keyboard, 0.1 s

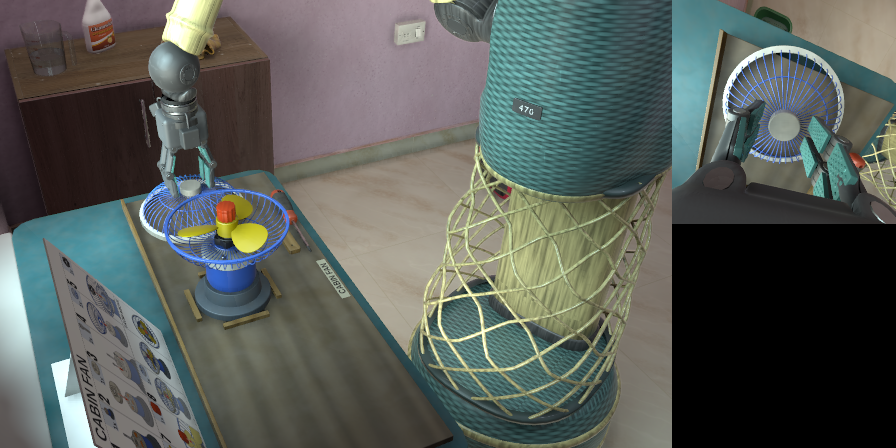R -266 776 1192, 1 100 1, 87 -1 49, 59. Camera 864, 1 59 81, 100 -2 0

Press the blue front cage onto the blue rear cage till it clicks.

> f2
